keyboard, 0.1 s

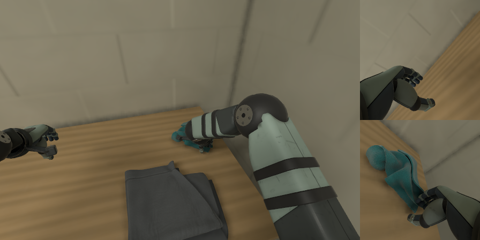R 108 568 534, 3 100 4, 44 -5 90, 30, tips 13 18 105, 17 60 105, 4 61 105, -10 62 102. L -379 370 351, -7 96 26, 26 27 -93, 50, tips 12 -8 104, 17 -71 105, 3 -71 105, -10 -72 103. Base. Head -17 37. Camera 605, 0 61 79, 100 0 0

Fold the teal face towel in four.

R> f2 x1 L> x1
